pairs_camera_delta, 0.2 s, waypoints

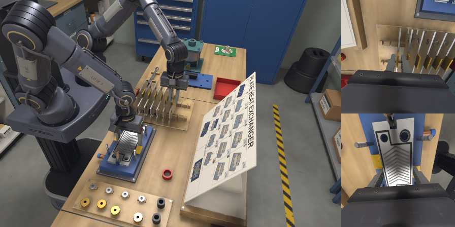R -162 102 923, -4 74 67, -97 -19 16, 79. L 13 -64 1039, -4 74 67, -97 -19 15, 16. Base. Camera 756, 4 -74 -67

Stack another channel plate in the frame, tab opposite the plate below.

R: position x=+0 y=-1 z=+0 rotation rx=-0.1 ry=+0.3 rz=-0.3 grip=+13 | L: position x=+0 y=-1 z=+0 grip=-16 | base forward=+0 left=+0 turn_left=+0.0
